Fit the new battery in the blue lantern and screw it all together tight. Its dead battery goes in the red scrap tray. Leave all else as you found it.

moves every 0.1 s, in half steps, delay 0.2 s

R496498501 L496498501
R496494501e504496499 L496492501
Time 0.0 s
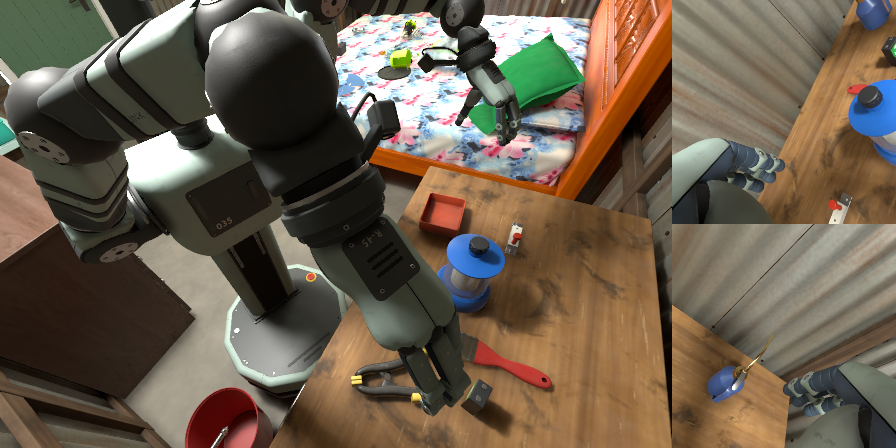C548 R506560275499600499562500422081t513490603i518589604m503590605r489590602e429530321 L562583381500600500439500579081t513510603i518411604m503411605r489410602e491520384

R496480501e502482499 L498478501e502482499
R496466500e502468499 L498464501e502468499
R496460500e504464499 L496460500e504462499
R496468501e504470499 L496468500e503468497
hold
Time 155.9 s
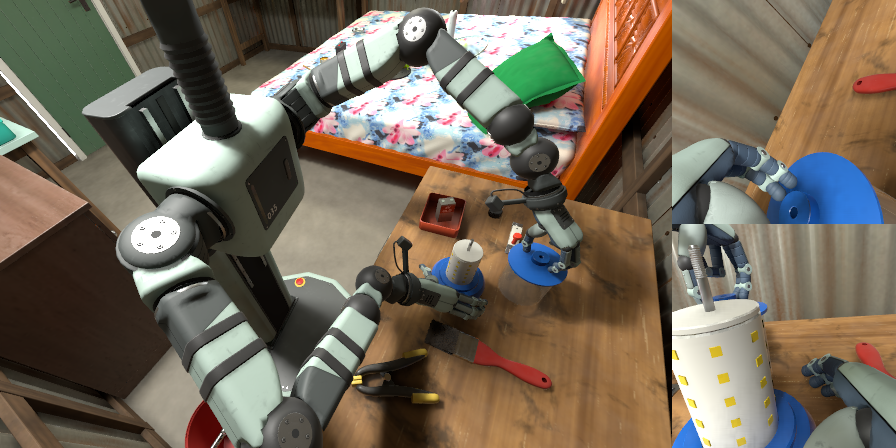C548 R548647335555558560574500432081t513469589i518610589m503611591r489611587e473601261 L587627335500600500443500582042t513488604i520434605m505433605r492466556e532547405

hold
Li500504500m500504500
Lt500496500i500504500m501504500
Li500504500m501504500
Lt500497500i500504500m500504500
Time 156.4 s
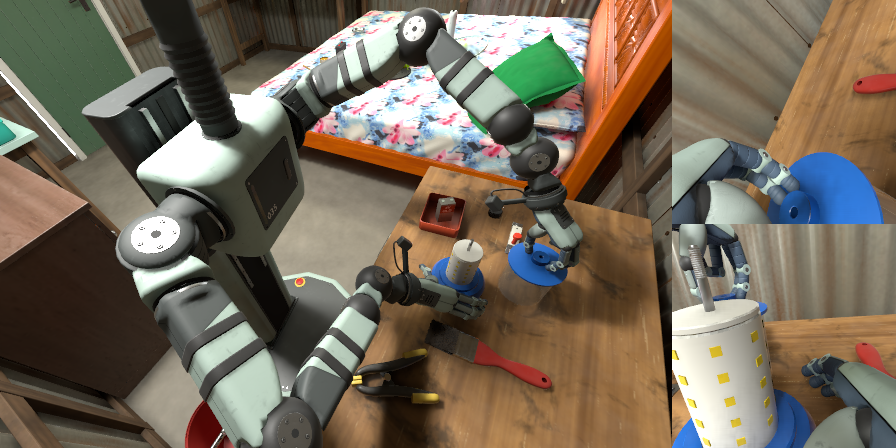C548 R548647335555558560574500432081t513469589i518610589m503611591r489611587e473601261 L587627335500600500443500582032t513482604i520439605m505438605r492466556e532547405

Lt499497500i500504500m500504500
Lt499502500i501500500m500504500
Li500499500m500502500
Lt501492498i499504499m500502499r500500499
Lt501483496i499508498m499505498r500500497
L499494503
L498466501m500506498
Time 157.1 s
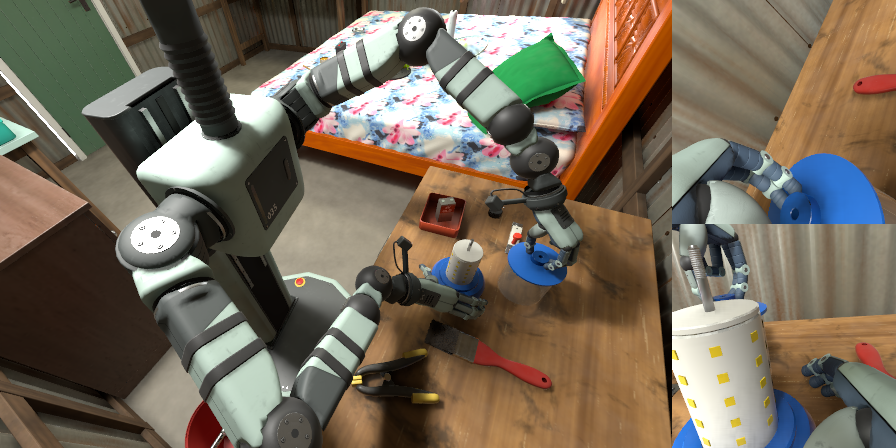C548 R548647335555558560574500432081t513469589i518610589m503611591r489611587e473601261 L587627335500600500443500582025t513481604i520443605m505443605r492466555e532547405

L496432501i499507498m500507498r500500498
L489396500500502500500i499508498r500500498
L482376502r500500498e471450513
L469368503500504500500t502483496i499508498m500508497r500500498
L455374506500506500500t502481495i499509498m500509497r500500498
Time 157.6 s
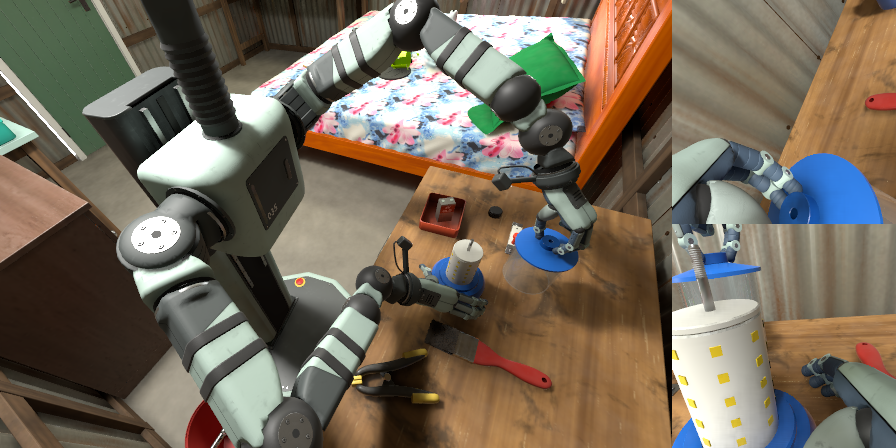C548 R548647335555558560574500432081t513469589i518610589m503611591r489611587e473601261 L586611335500600500443500582023t512479604i520444605m505443605r492466551e529541406

L435384509500508500500t502480494i499510497r500500498
L414398510500508500500r500499498
L396428513500510500500i498510497m499510496
L388460513501512502500
L409498512501510502500r500499499
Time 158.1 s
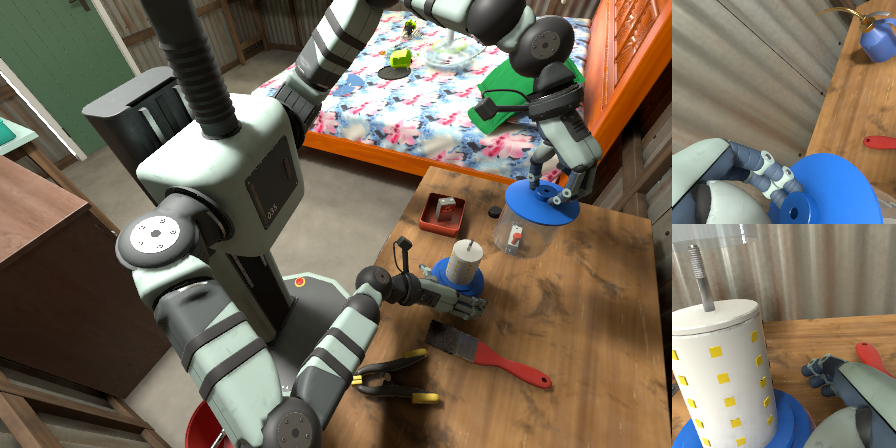C548 R548647335555558560574500432081t513469589i518610589m503611591r489611587e473601261 L570582337501600500448501586023t512479604i520444605m505443605r492465548e516525414

L437524508500508500500
L469524503500506500500
L489508500
hold
hold
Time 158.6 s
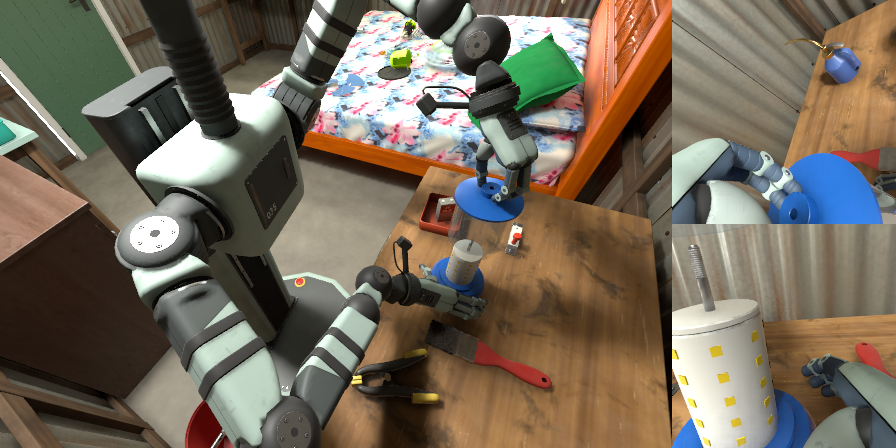C548 R548647335555558560574500432081t513469589i518610589m503611591r489611587e473601261 L553583339501600500455500589023t512479604i520444605m505443605r492464547e509520423

hold
hold
L498528501
L498562501
L498588501
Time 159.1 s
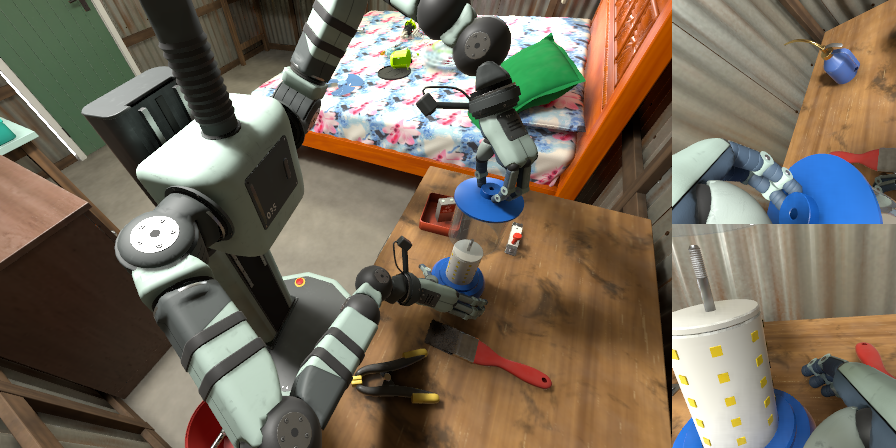C548 R548647335555558560574500432081t513469589i518610589m503611591r489611587e473601261 L553583339500600500455500589023t512479604i520444605m505443605r492464547e509520423

L500596500e543534489
L498584501e539534490
L496564501
L496544501
L496532501
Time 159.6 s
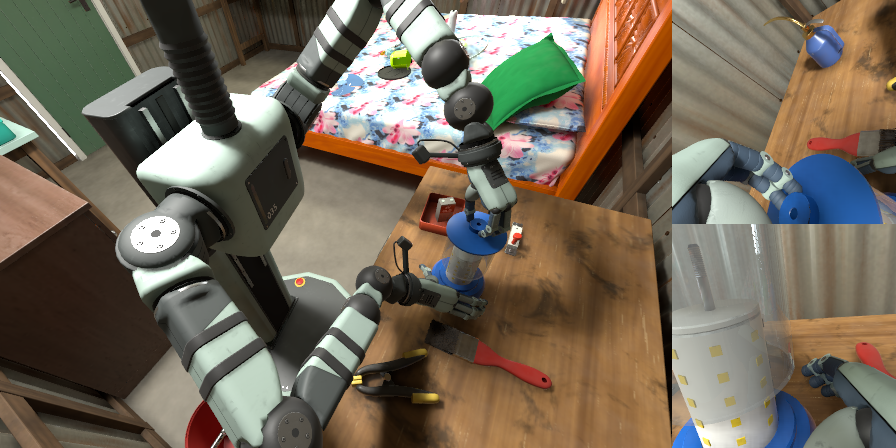C548 R548647335555558560574500432081t513469589i518610589m503611591r489611587e473601261 L553605338500600500455500589023t512479604i520444605m505443605r492464547e517526421

L498516501
hold
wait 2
L498498501
L498502501
L498522501
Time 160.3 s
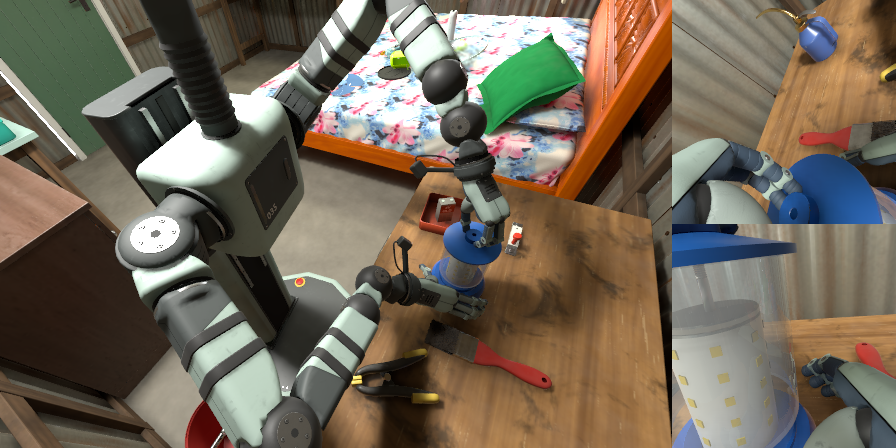C548 R548647335555558560574500432081t513469589i518610589m503611591r489611587e473601261 L553611338500600500455500589023t512479604i520444605m505443605r492464547e520529420

L498540501
L498532501
Lt501481494m500509497
hold
hold
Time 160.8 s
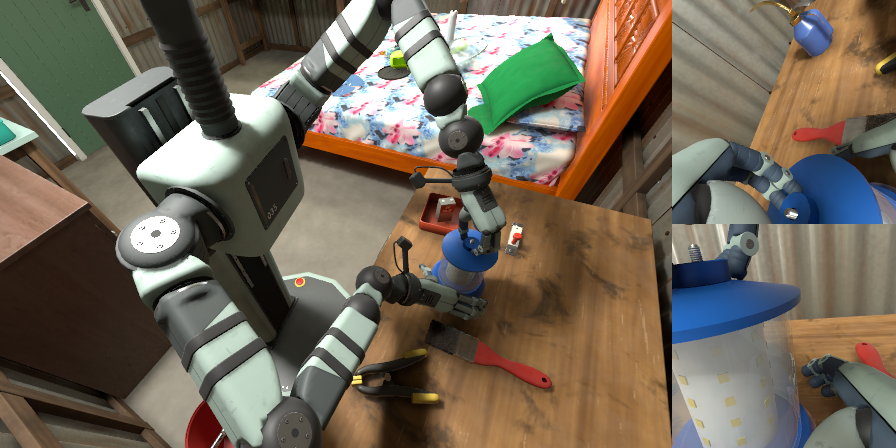C548 R548647335555558560574500432081t513469589i518610589m503611591r489611587e473601261 L553617338500600500455500589023t512479604i520444605m505443604r492464547e522532418

Rt500501502i500498502m500498502r500498502 L498502501500498500500t500485496i499507498m500507498
R499498503501500497500t500502501i500499501m500499500r500497503 L499502503500496500500t500495499i500502499m500502499
R500488504513500489500t500509506i500495504m500496502 Lt501500500i500499500m500499500
R502478506524500478500t500502502i500498502m500498502e499508503 Lt501501500
R507462506531500469500t500505504i500497502m500498502e499524509 Li500499500m500499500
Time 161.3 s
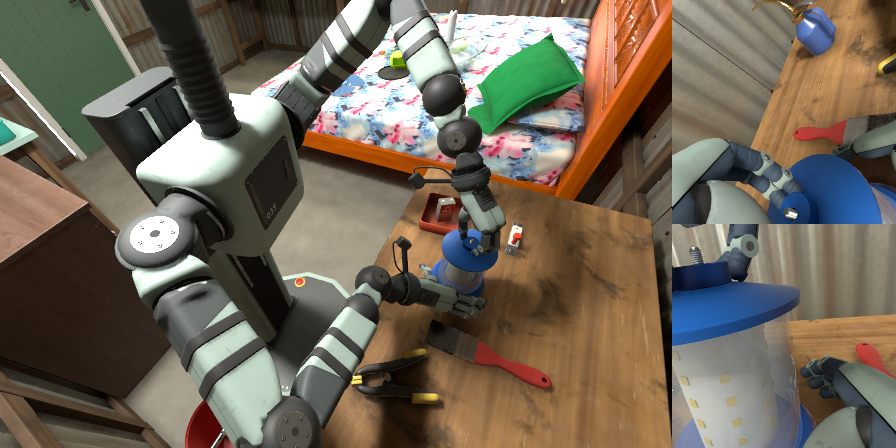C548 R548647336556556561574500432081t512470590i518609591m503609592r489609589e473601261 L553617338500600499453501588024t512479604i520443605m505442605r492464547e522532418

R508454510533500469500t500496498i500501500m500500501 L498496501t500501500m500499500
R510450516523500477500t500498498 L499472503t500503500i500497500m500497500
R513454517i500501500 L504448511500504500500t500507499i500493500m500493500r500501502
R509468512503500497500 L527456543500516500500t500508500i500492501m500492501r500501504
L554488576500526500500i500494500r500501504
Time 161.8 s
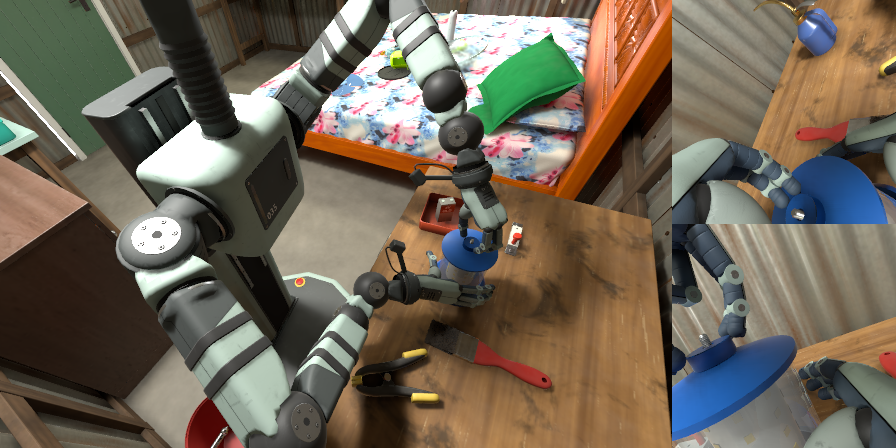C548 R551635338565527571574500433081t513472592i518607592m503608594r489608590e474605264 L553614339500600500454500589030t512482604i520440605m505440604r492464547e521531419

L569522596501526502500i500497500r500501505
L573546599499524503500t500501500r500501504
L569558596498524501500i500499500m501500500r500501503
L566564593500524500500r500500502
L563568590500522500500e532562522
